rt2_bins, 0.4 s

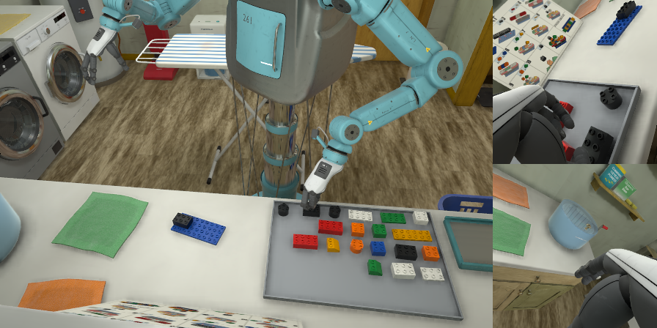R 476 -308 282, 0 0 -100, 100 0 0, 96, tips 15 -12 123, 21 106 124, 4 106 125. L 277 372 52, 0 0 -100, -99 -16 0, 19, tips 17 -23 106, 17 -70 108, 6 -44 74. Base. Camera 823 729 794, -48 -56 -68, -73 68 -5

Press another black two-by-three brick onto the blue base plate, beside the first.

0 128 128 128 128 128 128 0 128 128 128 128 128 128 128 128 128 128 128 109 128 128 128 206 128 128 128 128 128 128 128 128 128 128 128 128
